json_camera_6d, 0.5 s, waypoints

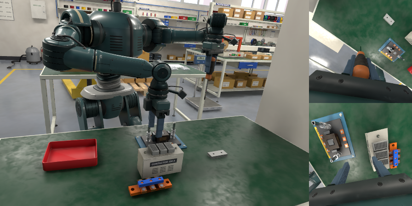R 2 91 740, -7 94 35, 35 35 -87, 66. L 253 -154 956, -8 93 35, -71 20 -67, 29. Base. Camera 470, 8 -93 -35
{"right": {"position": [0.002, 0.091, 0.740], "rotation": [0.934, -0.056, 0.352, 0.349, 0.350, -0.870], "gripper": 0.066}, "left": {"position": [0.253, -0.154, 0.956], "rotation": [0.697, 0.302, -0.650, -0.713, 0.196, -0.673], "gripper": 0.029}, "base": [0.000, 0.000, 0.000]}

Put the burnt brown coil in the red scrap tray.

{"right": {"position": [0.033, 0.069, 0.851], "rotation": [0.934, -0.058, 0.353, 0.350, 0.354, -0.867], "gripper": 0.066}, "left": {"position": [0.252, -0.154, 0.956], "rotation": [0.697, 0.302, -0.651, -0.713, 0.196, -0.673], "gripper": 0.001}, "base": [0.001, 0.000, 0.000]}
